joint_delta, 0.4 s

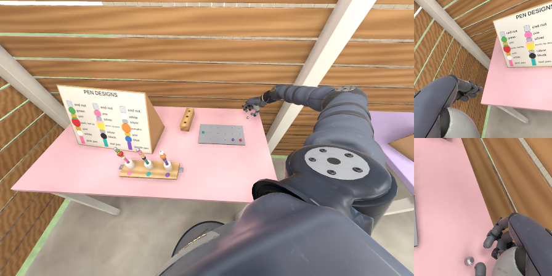R joints 64 76 -95 57 137 -35 -57, 507 -627 35, 0 1 -100, 98 18 0, 12, tips 17 28 107, 17 67 108, 6 44 74, -10 40 66, -22 39 59. L joints 103 76 -60 115 88 -98 38, 445 353 442, 0 0 -100, -100 0 0, 96, tips 15 12 123, 21 -106 124, 4 -106 125, -13 -107 122, -28 -104 102. Torso joints 717. Base. Head -34 52. Camera 113 -43 622, 51 -35 -79, -56 -83 0

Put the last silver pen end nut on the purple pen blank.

R495494499495497506504501t499500500i500500500m500500500r500499499l500500500 L500499500500500499500500 B500500500
